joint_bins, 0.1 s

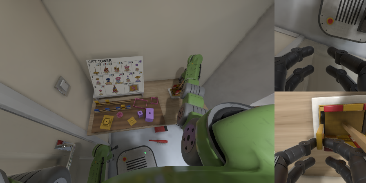R joints 37 48 16 34 137 117 20, 560 -582 954, 0 -9 -100, 13 99 -9, 4, tips 18 -10 147, 18 10 147, -18 16 147, -18 -17 146. L joints -4 -51 31 90 23 -81 38, 196 190 678, 0 0 -100, -98 -20 0, 21, tips 18 18 146, 18 -18 147, -18 -18 147, -18 18 147. Torso joints 761. Base. Head -14 53. Camera 104 -20 1600, 58 -14 -80, -24 -97 0

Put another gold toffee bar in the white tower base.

128 130 125 127 130 124 130 0 128 128 128 128 128 128 128 128 128 128 128 128 128 128 128 128 128 128 128 42 128 128 128 128 128 128 128 128 128 128 128 128 128 128 128 128 128 128
